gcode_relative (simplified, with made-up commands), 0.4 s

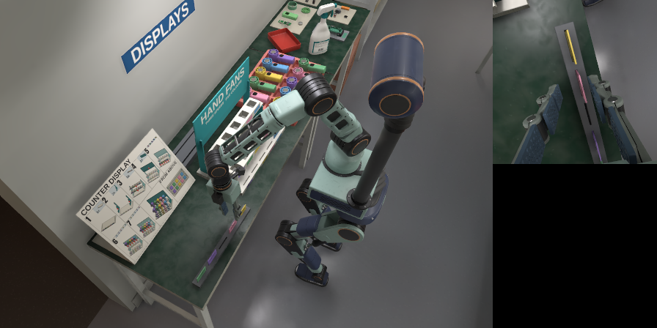R 312 380 95, -13 -1 -99, -99 4 13, 42. Base. Camera -27 914 1266, 27 -52 -81, -89 -46 0

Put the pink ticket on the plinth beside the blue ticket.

G91 G1 X0.2 Y3.0 Z-3.0
